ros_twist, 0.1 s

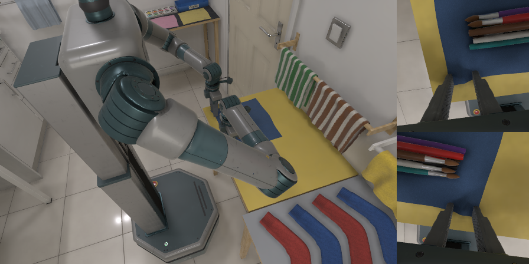R 382 -9 773, 0 0 -100, -1 -100 0, 36. L 391 225 773, 0 0 -100, -2 -100 0, 36. Base. Camera 132 -585 1641, 12 63 -77, 95 -30 -9

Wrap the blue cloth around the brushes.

right_twist: {linear: {x: 0.001, y: 0.005, z: 0.010}, angular: {x: 0.00, y: 0.00, z: 0.00}}
right_gripper: {position: 0.030}
left_twist: {linear: {x: 0.000, y: -0.011, z: 0.000}, angular: {x: 0.00, y: 0.00, z: 0.00}}
left_gripper: {position: 0.030}
cmd_vel: {linear: {x: 0.000, y: 0.000}, angular: {z: 0.00}}
